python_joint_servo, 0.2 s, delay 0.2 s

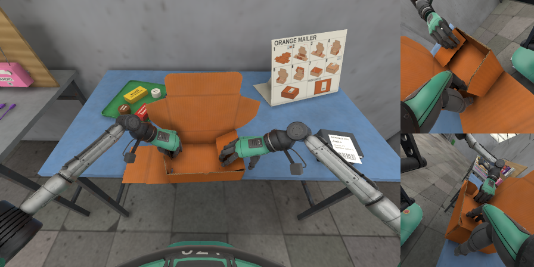R joints 13 42 -26 105 82 -69 -62, 384 -130 56, 2 17 -99, 9 98 17, 85, tips 15 -2 126, 21 95 127, 4 101 126, -13 96 122, -28 96 106. L joints 27 33 -37 91 70 -68 -68, 449 108 18, 15 0 -99, 2 100 0, 0, tips 15 -38 124, 20 -50 125, 5 -50 125, -12 -49 121, -27 -48 109. Torso joints 325. Base. Head 0 48. Camera 97 -1 577, 63 0 -77, 0 -100 0
right.servo_j([0.227, 0.734, -0.447, 1.829, 1.436, -1.198, -1.087])
right.gripper.move(0.085)
right.move_thumb(0.015, -0.002, 0.126)
right.move_index(0.021, 0.095, 0.127)
right.move_middle(0.004, 0.101, 0.126)
right.move_ring(-0.013, 0.096, 0.122)
right.move_little(-0.028, 0.096, 0.106)
left.servo_j([0.465, 0.583, -0.653, 1.591, 1.221, -1.181, -1.195])
left.gripper.move(0.000)
left.move_thumb(0.015, -0.038, 0.124)
left.move_index(0.020, -0.050, 0.125)
left.move_middle(0.005, -0.050, 0.125)
left.move_ring(-0.012, -0.049, 0.121)
left.move_little(-0.027, -0.048, 0.109)
torso.move(0.325)
base.move(0.000, 0.000, 0.000)
head.move(-0.001, 0.836)

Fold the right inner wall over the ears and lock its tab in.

right.servo_j([0.316, 0.692, -0.488, 1.730, 1.474, -1.281, -1.197])
right.gripper.move(0.084)
right.move_index(0.021, 0.099, 0.126)
right.move_ring(-0.013, 0.097, 0.121)
right.move_little(-0.028, 0.097, 0.106)
left.servo_j([0.462, 0.572, -0.662, 1.555, 1.217, -1.172, -1.215])
left.move_thumb(0.019, -0.069, 0.109)
left.move_index(0.019, -0.035, 0.118)
left.move_middle(0.004, -0.043, 0.122)
left.move_ring(-0.012, -0.045, 0.120)
left.move_little(-0.027, -0.048, 0.108)
head.move(-0.001, 0.834)
